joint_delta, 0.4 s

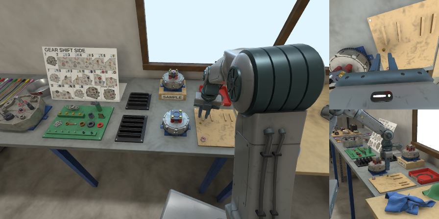R joints -34 25 -17 105 9 52 4, 513 170 74, -1 0 -100, 15 -99 0, 21. Torso joints 424. Base. Head 21 46. Camera -1 178 617, 65 24 -72, 35 -94 0

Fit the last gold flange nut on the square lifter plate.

R516521523517497458421500 B500500500 E499500
